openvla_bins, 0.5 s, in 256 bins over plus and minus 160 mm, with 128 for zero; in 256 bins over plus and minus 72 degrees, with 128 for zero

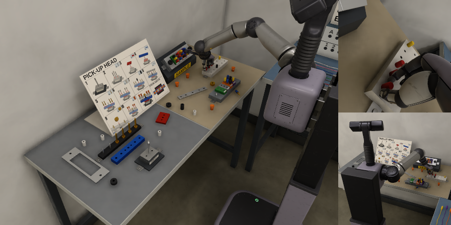R 209 -252 1742, 0 76 65, 61 -52 60, 5, tips 13 27 105, 13 53 106, 5 37 63, -9 34 56. Base. Camera 1833, 0 -76 -65

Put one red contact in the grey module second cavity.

128 128 128 128 128 128 0 129 134 126 129 121 125 128 128 125 128 128 126 128 128 128
